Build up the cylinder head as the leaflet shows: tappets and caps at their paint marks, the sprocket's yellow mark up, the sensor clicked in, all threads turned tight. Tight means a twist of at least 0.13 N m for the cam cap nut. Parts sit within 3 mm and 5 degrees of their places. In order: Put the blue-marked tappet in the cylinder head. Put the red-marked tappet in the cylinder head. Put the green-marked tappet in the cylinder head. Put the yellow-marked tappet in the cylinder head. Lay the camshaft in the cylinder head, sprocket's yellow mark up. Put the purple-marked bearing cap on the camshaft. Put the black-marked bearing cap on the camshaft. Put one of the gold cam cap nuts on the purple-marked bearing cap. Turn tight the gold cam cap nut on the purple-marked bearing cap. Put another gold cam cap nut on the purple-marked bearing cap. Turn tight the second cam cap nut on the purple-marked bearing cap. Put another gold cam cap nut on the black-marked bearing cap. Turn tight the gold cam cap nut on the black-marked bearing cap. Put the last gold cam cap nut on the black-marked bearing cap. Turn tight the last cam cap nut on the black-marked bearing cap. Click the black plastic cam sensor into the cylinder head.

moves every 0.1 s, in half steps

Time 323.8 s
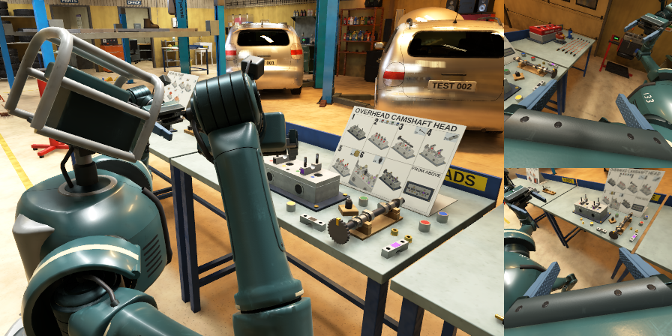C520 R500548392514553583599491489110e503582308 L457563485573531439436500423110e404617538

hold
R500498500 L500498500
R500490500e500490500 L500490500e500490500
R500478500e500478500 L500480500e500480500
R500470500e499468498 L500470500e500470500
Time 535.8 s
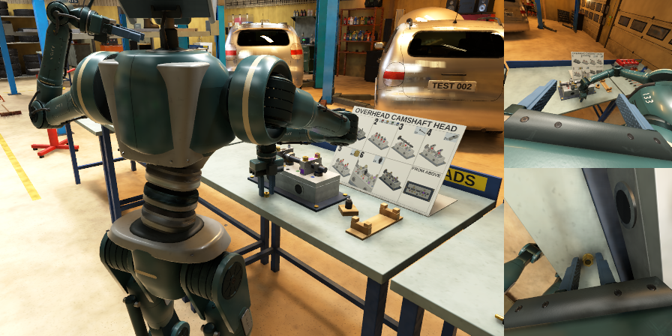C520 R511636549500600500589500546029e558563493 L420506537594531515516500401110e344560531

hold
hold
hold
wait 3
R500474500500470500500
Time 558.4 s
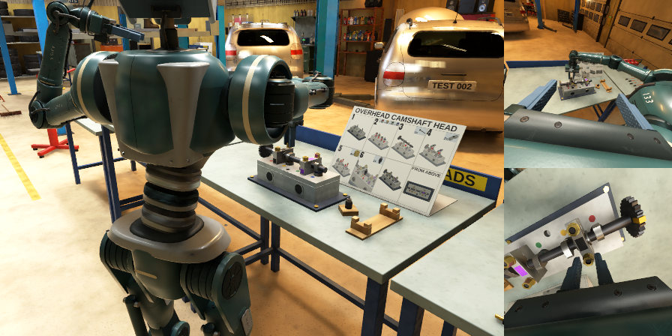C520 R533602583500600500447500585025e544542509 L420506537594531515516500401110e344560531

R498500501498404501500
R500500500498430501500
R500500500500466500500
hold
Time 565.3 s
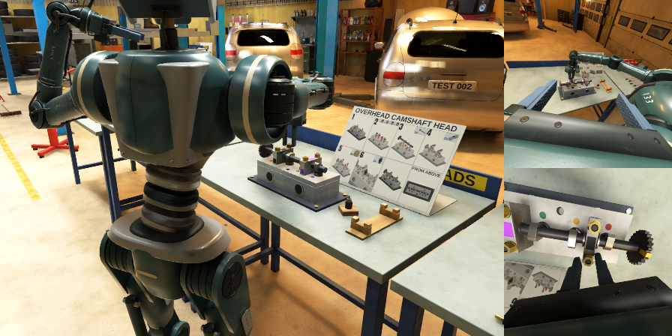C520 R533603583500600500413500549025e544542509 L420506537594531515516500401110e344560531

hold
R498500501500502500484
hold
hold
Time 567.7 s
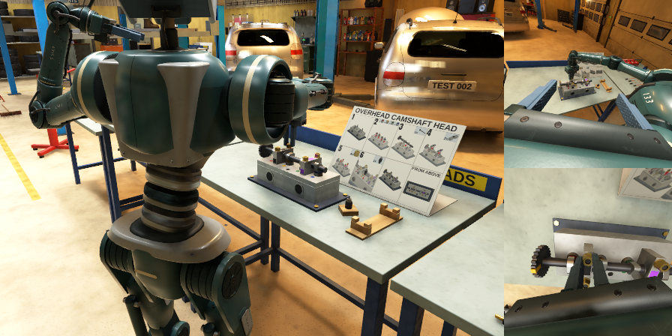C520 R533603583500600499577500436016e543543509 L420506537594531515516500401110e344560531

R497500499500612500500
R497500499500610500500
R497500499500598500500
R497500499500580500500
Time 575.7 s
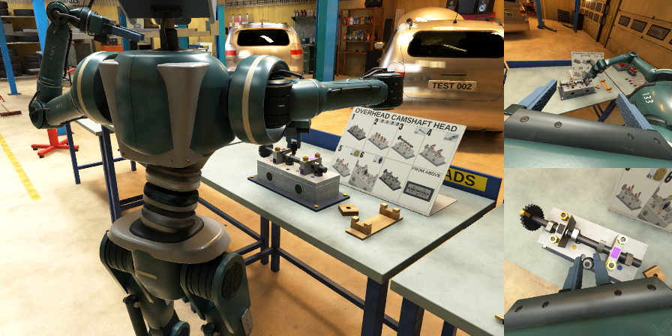C520 R533596557512589545596500473020e578536475 L420506537594531515516500401110e344560531

R461564531501486502500
R484558514500492500500
R496542502
R499522498
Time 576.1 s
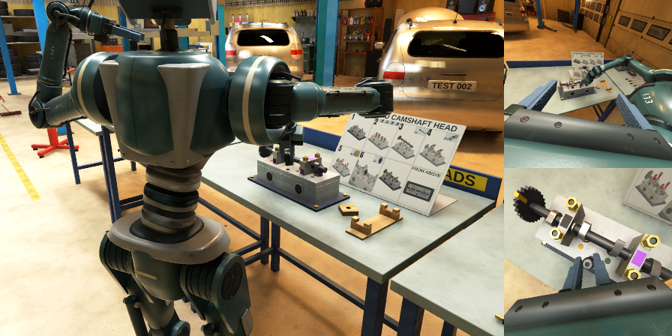C520 R530606560510589545598500478020e574542480 L420506537594531515516500401110e344560531

hold
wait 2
R503502501
R503506503
R502510504
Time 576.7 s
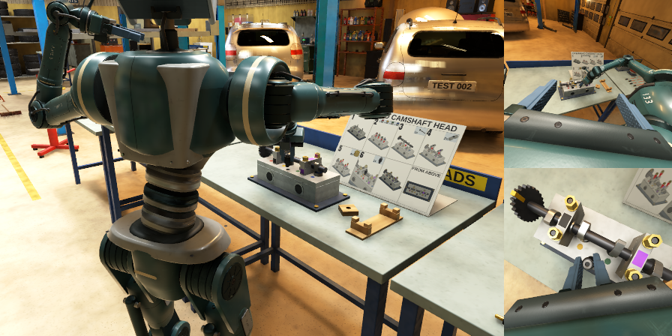C520 R530607560510589545598500478020e574543480 L420506537594531515516500401110e344560531

R501510502503500501500
R501510502
R503510503
R503510503
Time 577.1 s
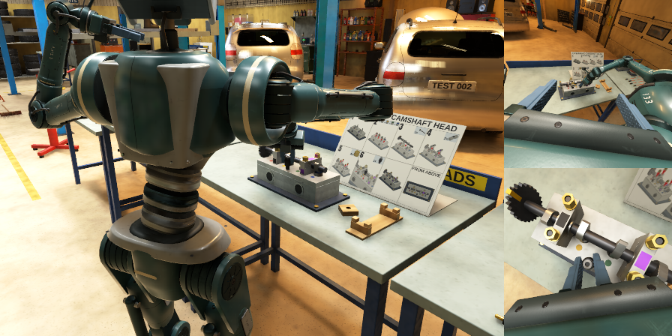C520 R531610561510588546598500478020e574544480 L420506537594531515516500401110e344560531

R502512504
R501512502
R500512500
R500510500
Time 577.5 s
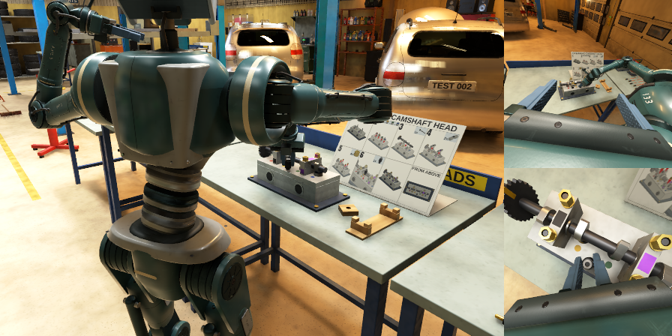C520 R531612561510588546598500478020e574546480 L420506537594531515516500401110e344560531

R500510500
R500510500
R500512500
R500518500
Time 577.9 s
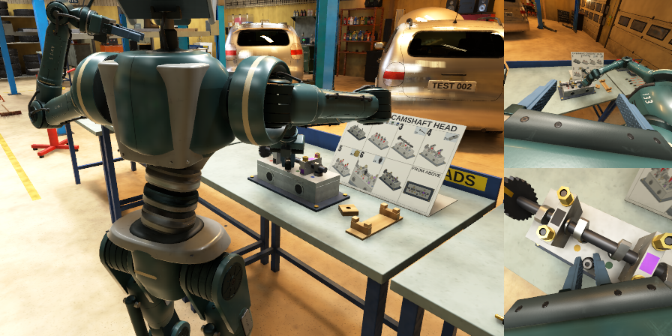C520 R531613561510588546598500478020e574546481 L420506537594531515516500401110e344560531

R500522500
R500526500
R500530500
R501502502498500501500
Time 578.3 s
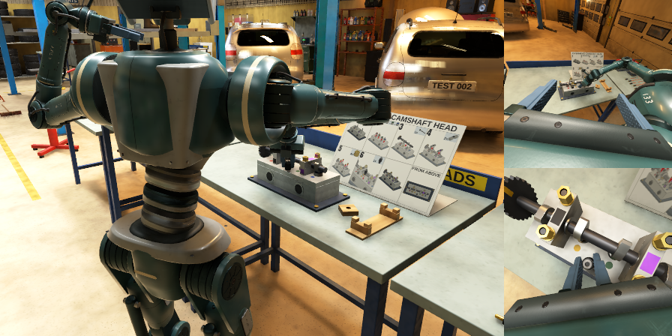C520 R531613561510588547598500478020e574547481 L419506536594531515516500401110e344560531

hold
hold
hold
hold
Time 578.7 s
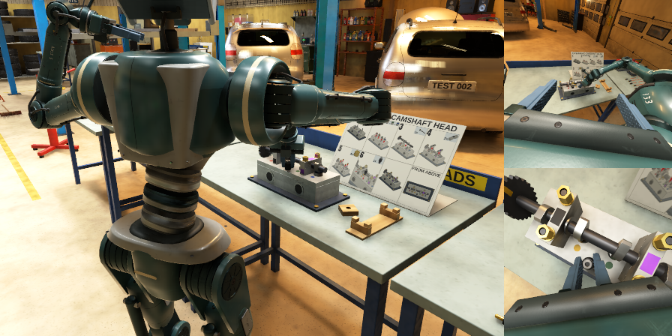C520 R531614561510588546598500478020e574547481 L420506537594531515516500401110e344560531

hold
hold
R501500502
R501498502
R501496502
hold
R501494502
R501492502
R500500500
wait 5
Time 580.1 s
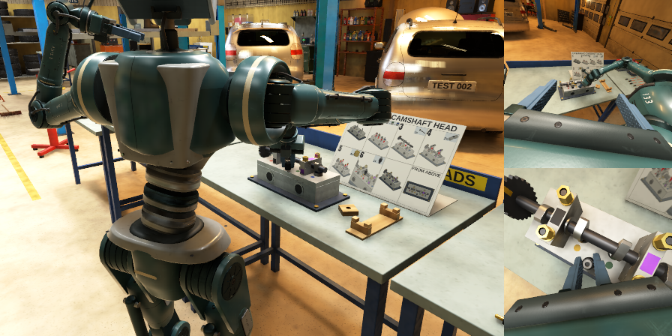C520 R531614561510588546598500478020e574547481 L420506537594531515516500401110e344560531

R500500500500500500510
R500500500500500500508
R500500500
R500484500
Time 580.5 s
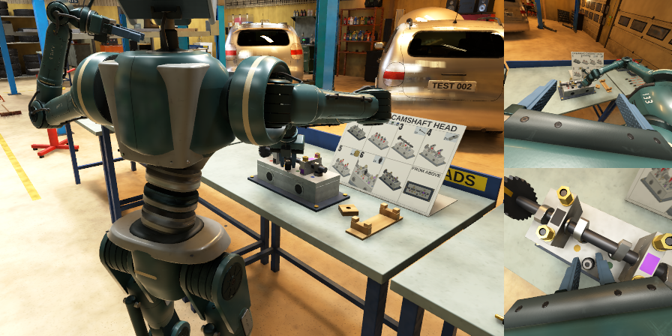C520 R531613561510588546598500478028e574547481 L420506537594531515516500401110e344560531

R500462500
R501434497
R500410496500500500540
R499400487500500500540
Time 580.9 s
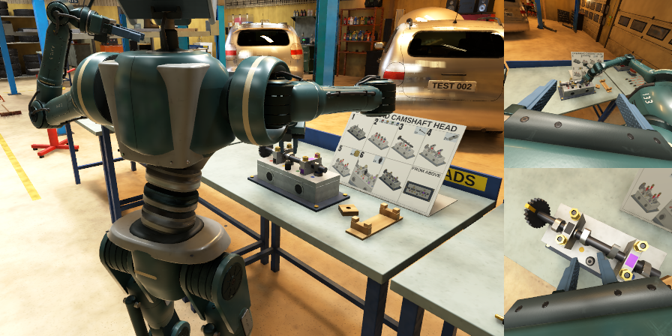C520 R531597561510588546598500478038e575541479 L420506537594531515516500401110e344560531

R496398476500500500540e510446484 Le500498500
R492408458498500501540
R487422438498500501538
R486448425
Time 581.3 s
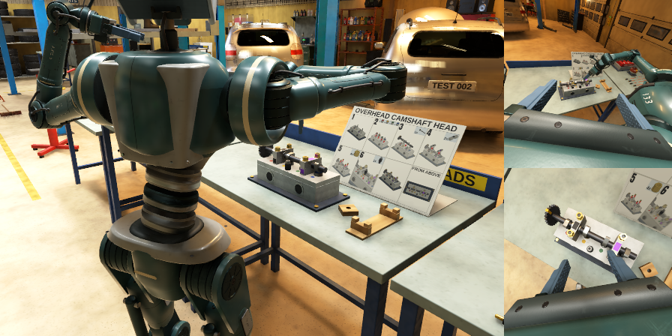C520 R529580552510588546598501479070e578531474 L420506537594531515516500401110e344560531

R486472421
R488490435
R490498454
R494502476
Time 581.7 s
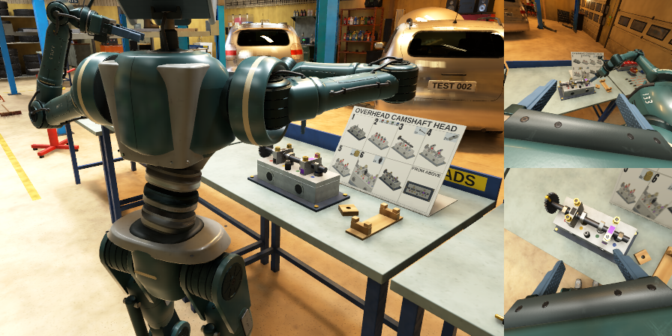C520 R526576537510588546598501479090e581529466 L420506537594531515516500401110e344560531

R499502492
hold
hold
hold
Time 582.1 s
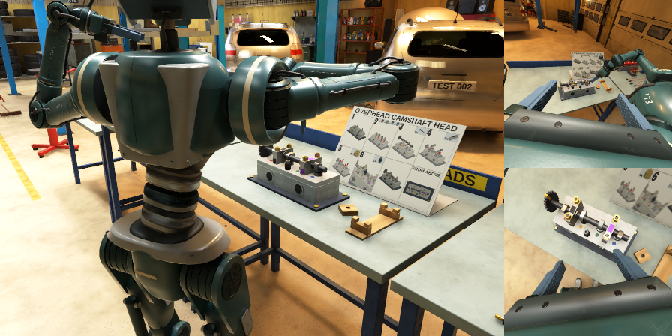C520 R527576537510588546598501479090e581529466 L420506537594531515516500401110e344560531

hold
hold
hold
hold
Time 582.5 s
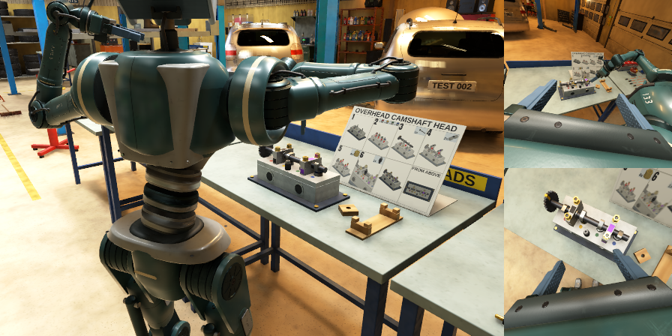C520 R526576537510588546598501479090e581529466 L420506537594531515516500401110e344560531

done
